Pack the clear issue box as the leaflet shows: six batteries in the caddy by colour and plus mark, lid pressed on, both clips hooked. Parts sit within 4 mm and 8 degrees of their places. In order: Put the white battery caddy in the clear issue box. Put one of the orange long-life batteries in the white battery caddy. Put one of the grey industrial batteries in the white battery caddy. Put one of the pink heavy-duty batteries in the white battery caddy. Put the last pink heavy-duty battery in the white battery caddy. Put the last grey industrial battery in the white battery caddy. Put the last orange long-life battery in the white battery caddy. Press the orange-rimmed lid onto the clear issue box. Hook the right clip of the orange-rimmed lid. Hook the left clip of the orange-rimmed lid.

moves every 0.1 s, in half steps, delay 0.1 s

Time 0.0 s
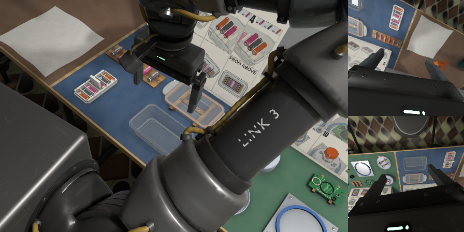C553 R505626356500600500414500551110e554543318 L448625456500600500414500551110e394548423

hold
B500500495
B500500481
L503500499 B500500462
B500500447
R506500494 L508498494 B500500438
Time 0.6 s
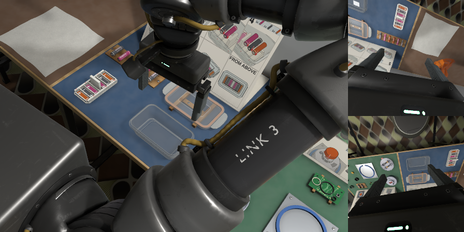C553 R509626349500600500419500559110e555543306 L462625454500600500419500559110e406548425

B500500434
B500500438
B500500448
B500500463
B500500481
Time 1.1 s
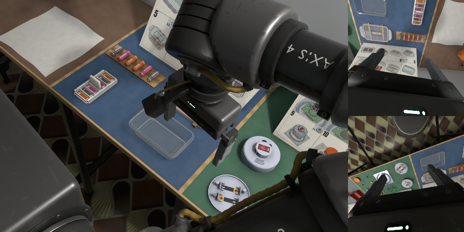C553 R518626330500600500433500574110e554543280 L493625443500600500433500574110e432548427

R499500504 L496500505
R498500506
hold
L498500499
hold
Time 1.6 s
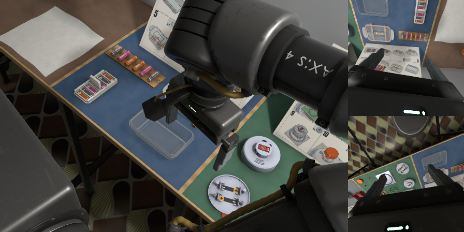C553 R518626330500600500433500574110e554543279 L494625443500600500433500574110e433548427

hold
hold
hold
R502504501500508500500 L494508498500506500460
R506508500500520500500 L487520495500514500460
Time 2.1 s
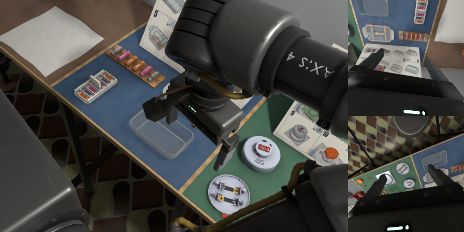C553 R518626330500600500434500575110e554543279 L494625442500600500434500575110e433548427

R513518498500540500500 L475538491500528500460
R518526498500558500500 L465556485500540500500
R523534495500576500500 L451578483500556500460
R527538497500586500500e518522498 L442594479500566500460
R529540497500590500500 L435604475498574499467
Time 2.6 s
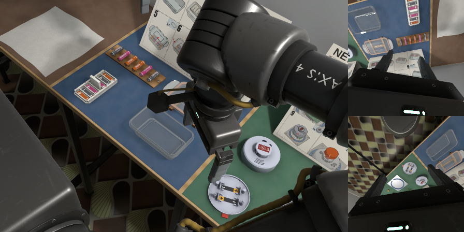C553 R523633329500600500481500598110e558548279 L484641439500600501467499594053e424554435

R529538497500592500500 L433606472498576499500e457558549
R529540495500592500500 L431608473500578500500e458576553
R529540495500592500500 L433608474500576500500e464580549
R529540497500592500500 L433606474500576500500e470574538
R529540495501592498500 L435606475500572500500e470582536
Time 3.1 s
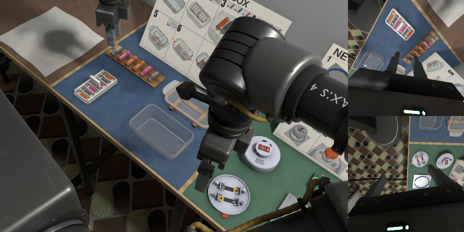C553 R530642329499600500556500583110e563555279 L468667432500600500532500595034e414571446

R527540495501592498500 L438604476500562500500e477582530
R527540495500590500500 L448598479500546500500e480586527
R527540497500590500500 L461582484500528500500e484578520
R529540495500592500500 L472564488500514500500e489564513
R529540495501592498500 L483542494
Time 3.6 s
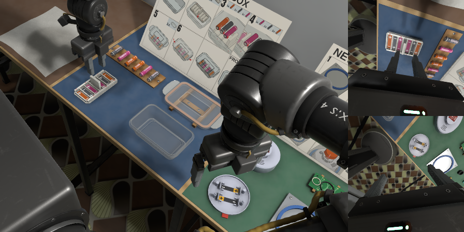C553 R537653328500600500598500519110e567563278 L456690427500600500563500578034e409590452

R529540495501592498500 L491526497500502500500
R527538495501588498500
R527536497500582500500e513526494 L499504497
R522528497500566500500
R516522497500550500500
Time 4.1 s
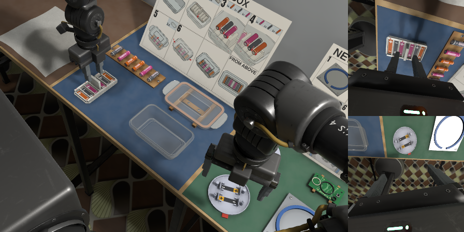C553 R544662327500600500586500450110e571570277 L455693427500600500564500577034e409593453

R509512499501532498500
R504508499501518498500
R501504498500508500500
hold
R500500500
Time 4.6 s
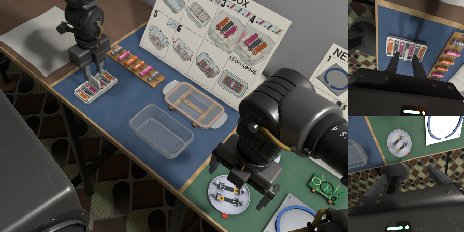C553 R545664327500600500577500436110e571572277 L455693427500600500564500577034e409593453

hold
hold
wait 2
L500508500
L502520501
L500532500
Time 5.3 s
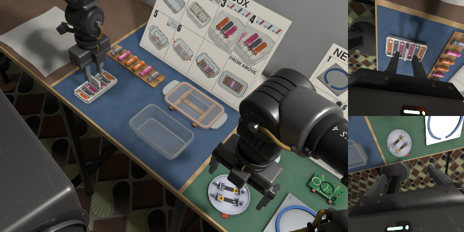C553 R545664327500600500577500436110e571572277 L455695427500600500564500577034e410594453

L500536500
L500530500
L501520498
hold
hold
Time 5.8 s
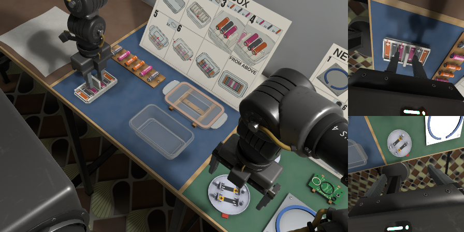C553 R545664327500600500577500436110e571572277 L455701427500600500564500577034e411599453

L500500500
hold
hold
L500500500500500500466
hold
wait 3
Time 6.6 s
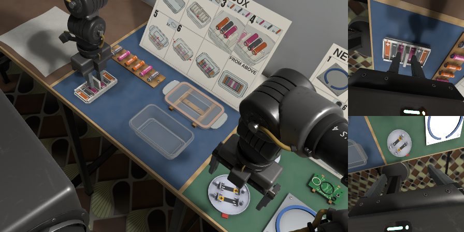C553 R545664327500600500577500436110e571572277 L455701427500600500564500577013e411599453

hold
hold
hold
L498492499
L498478499
L503454497500502500500
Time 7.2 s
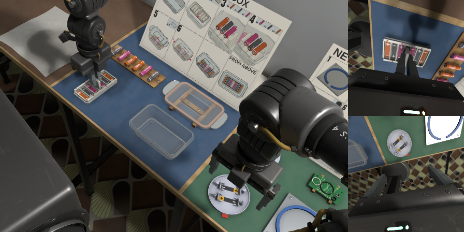C553 R545664327500600500577500436110e571572277 L455699427500600500564500577007e410598453

L509426493500506500500e500444494
L524420479500522500500
L547434457499542502500
L571460436499562502500
L589484421500578500500
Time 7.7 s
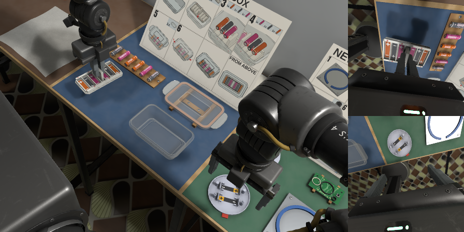C553 R545664327500600500577500436110e571572277 L463684420500600500581500558007e419586450

L599496412500590500500e628486450
L603500407500592500500e630490440
L603498407500592500500e625492430
L603500407498592499500e614496424
L596500413498588499500
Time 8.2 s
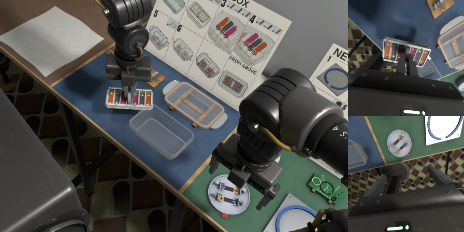C553 R545664327500600500577500436110e571572277 L489683398499600500599501485007e451584435

L587500421499580497500
L572502434501564498500
L554508449501548498500
L535512468501530498500
L519516483498516499500
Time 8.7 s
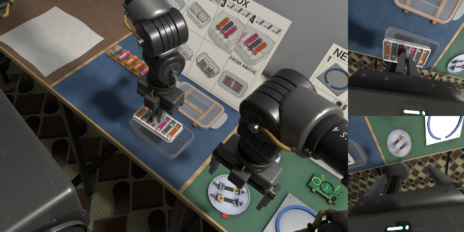C553 R546664327500600500577500436110e571572277 L505685383500600500579500438007e467585420

L508514494
L503508499
hold
hold
hold
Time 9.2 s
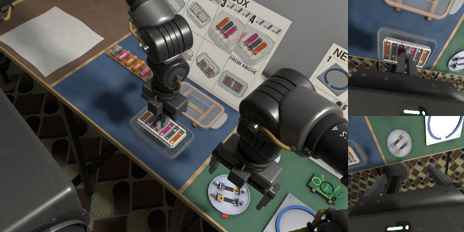C553 R545664327500600500577500436110e571572277 L507687382500600499577500436007e468587419

hold
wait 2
L500510500
L500522500
L502540501
L501550503e510532495
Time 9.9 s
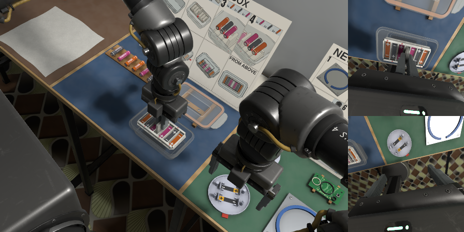C553 R545664327500600500577500436110e571572277 L507691382500600499577500436007e469590419

L501550503501500498500
L500540500
L500526500
L500516500
L500508500
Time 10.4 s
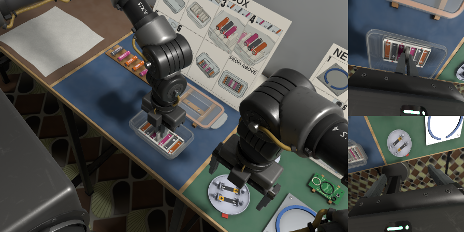C553 R545664327500600500577500436110e571572277 L507700382500600500577500436007e470596418

hold
hold
L500500500500500500540
L500500500500500500540
L498500499500500500540
L498500499500500500540
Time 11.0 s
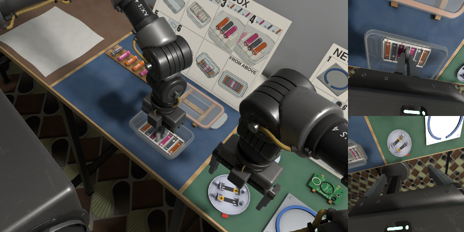C553 R545664327500600500577500436110e571572277 L507700382500600500577500436021e471596418

L500500500500500500532
hold
hold
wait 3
L500496500
L500486500
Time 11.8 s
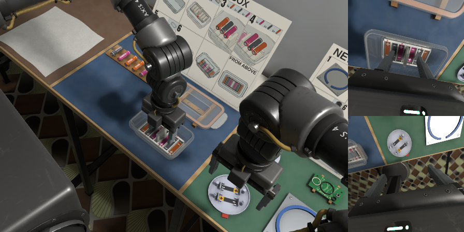C553 R545664327500600500577500436110e571572277 L507700382500600500577500436060e471596418

L499472502
L497450503500502500500
L497436509500506500500
L490446528500520500500
L484468552500536500500
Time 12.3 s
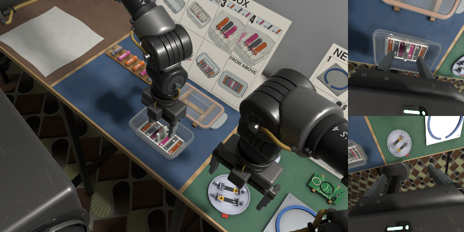C553 R545664327500600500577500436110e571572277 L506690384500600500575500434060e467588420

L476488581499556502500
L470496604500570500500e445470546
L465500617500580500500e438472550
L464498621500584500500e436478549
L464498621500584500500e429502558
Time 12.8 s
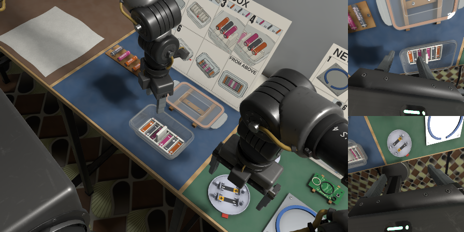C553 R545664327500600500577500436110e571572277 L499688406500600500530500405060e454581431

L463500623500584500500e426518559
R500500500 L463502623500584500500e425530556
L464504621500582500500e433522544
L468508609500574500500e445528536
L472518592502562501500e459530526
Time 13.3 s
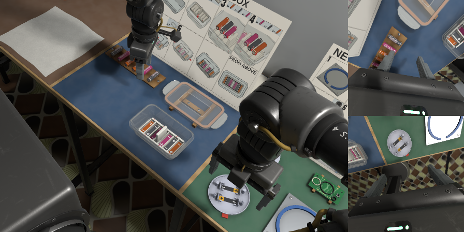C553 R545664327500600500577500436110e571572277 L490688436500600499461499408060e437586444

L479530567502542501500e472540520
L486538546502524501500e485536512
L493534525500510500500
L498524512501504498500
hold
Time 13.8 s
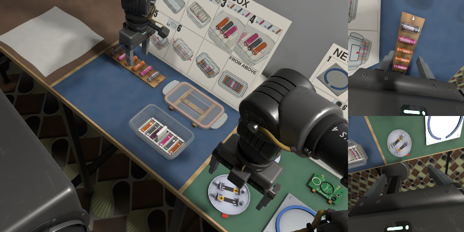C553 R545664327500600500577500436110e571572277 L486695449500600499438499422060e433594446

hold
hold
L500500500
hold
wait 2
L503506499500502500500
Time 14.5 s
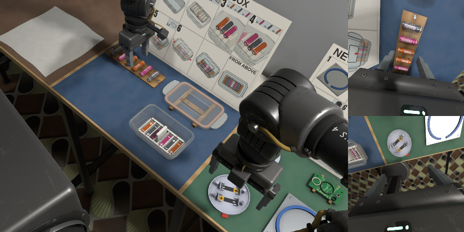C553 R545664327500600500577500436110e571572277 L486696450500600500438500422060e433595446

L504516499
L504526499
L504528501500502500500
L502522501
L500514500
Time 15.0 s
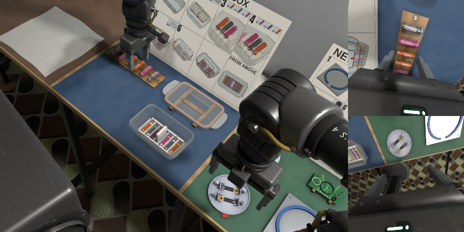C553 R545664327500600500577500436110e571572277 L487701450500600500437500423060e435598446

L498508499
L500502500
L500500500
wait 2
L500500500500500500460
L500500500500500500460
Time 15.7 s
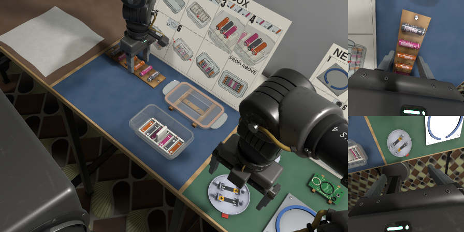C553 R545664327500600500577500436110e571572277 L487702450500600500436500423060e435599446

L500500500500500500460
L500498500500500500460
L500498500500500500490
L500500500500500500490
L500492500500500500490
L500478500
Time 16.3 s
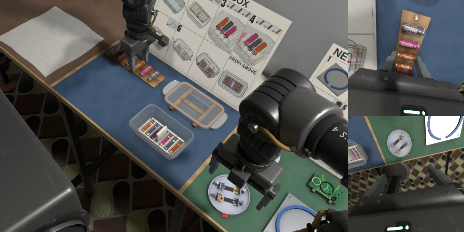C553 R545664327500600500577500436110e571572277 L487702450500600500436500423049e435599446

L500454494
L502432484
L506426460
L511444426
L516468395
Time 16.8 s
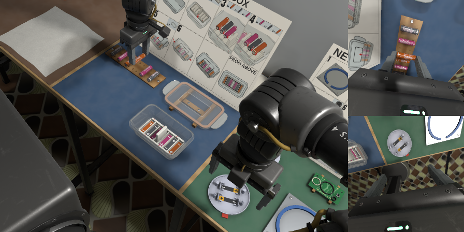C553 R545664327500600500577500436110e571572277 L487689445501600500437500423050e433590445

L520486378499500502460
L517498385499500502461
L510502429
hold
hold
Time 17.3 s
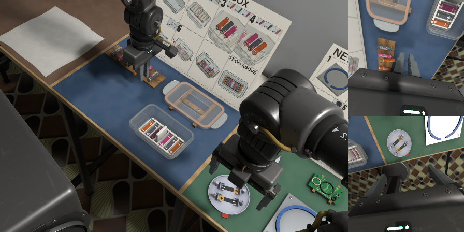C553 R546664327500600500577500436110e571572277 L492686421500600500436500423000e441589441

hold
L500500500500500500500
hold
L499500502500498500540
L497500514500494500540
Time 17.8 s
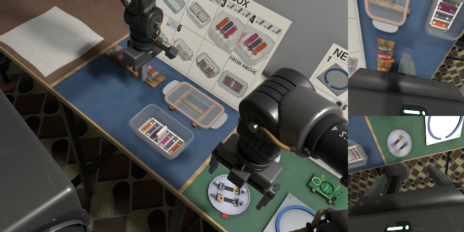C553 R545664327500600500577500436110e571572277 L491686421500600500437500423000e441589442

L493502532500488500540
L489502555500480500540
L485508571500474500528
L483520583500472500500
L484532575500476500500
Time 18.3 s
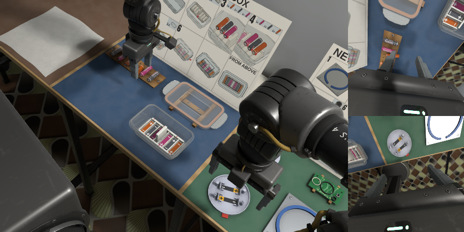C553 R545664327500600500577500436110e571572277 L489688433500600500449500414060e435591445

L489538555500484500500
L494536534501492498500
L498526516
L497516508
L499506502
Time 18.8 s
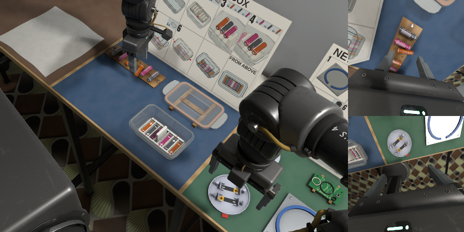C553 R545664327500600500577500436110e571572277 L487696444500600500458500409060e433596446

hold
hold
hold
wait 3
L500506500500498500500
L500516500
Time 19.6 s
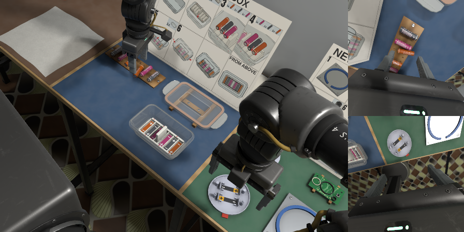C553 R545664327500600500577500436110e571572277 L487696444500600500458500409060e433597447

L500524500
L500528500
L502522501500498500500
L500516500
hold
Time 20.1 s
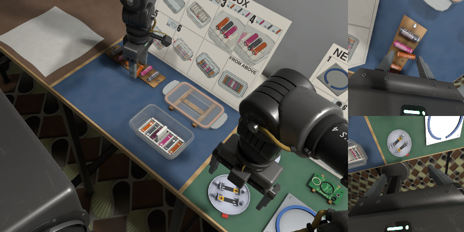C553 R545664327500600500577500436110e571572277 L487702444500600500459500409060e434601446

hold
hold
L500500500500500500460
L500500500500500500460
L500500500500500500460
L500500500500500500460
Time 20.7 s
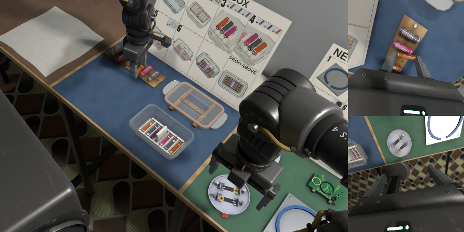C553 R545664327500600500577500436110e571572277 L487702444500600500459500409049e434601446

L500498500500500500490
L500486500500500500490
L501470498502500501490
L501446492502502501500
L503430480500504500500
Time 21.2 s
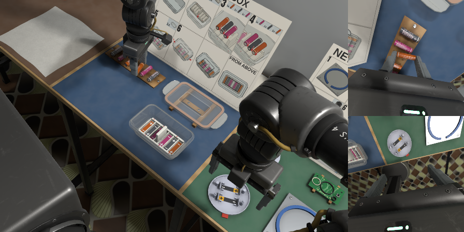C553 R545664327500600500577500436110e571572277 L487697443500600501459501409049e434598446

L508432452500508500500
L512450424499510502500e522462485
L516474395499516502500e540472476
L520490382499518502500
L521500376499518502500
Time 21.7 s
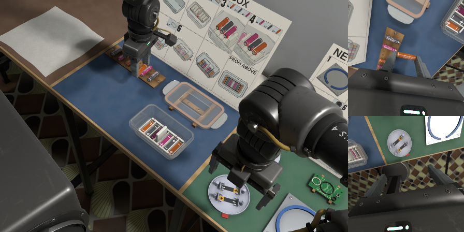C553 R545664327500600500577500436110e571572277 L490686424500600501450501414049e440589442

L521500374498518499500
L520500378498518499500
L517502385498518499500
L513508409500512500500
L509514433500508500500
